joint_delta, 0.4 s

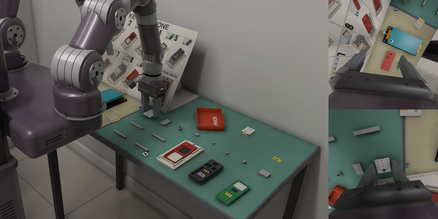R joints -17 49 14 96 0 21 17, 449 -70 24, 0 0 -100, 0 100 0, 48. L joints 11 17 33 94 27 38 70, 449 204 157, 8 -27 -96, -97 -23 -2, 94. Torso joints 719. Base. Camera -434 -908 715, 66 57 -49, 68 -74 4

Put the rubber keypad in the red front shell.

R500504502497500496500500
